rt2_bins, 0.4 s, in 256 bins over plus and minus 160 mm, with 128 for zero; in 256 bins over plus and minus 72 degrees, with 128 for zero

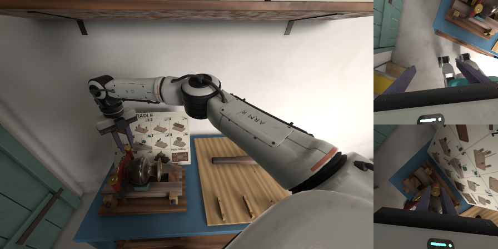R 593 -42 215, 0 0 -100, 22 -97 0, 29. L 299 230 348, 0 0 -100, 0 -100 0, 128. Base. Head -33 35. Camera 143 -48 599, 69 -45 -58, -54 -84 0

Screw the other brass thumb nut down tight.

0 127 127 128 128 128 47 253 128 128 128 128 128 128 0 128 128 128 128 128
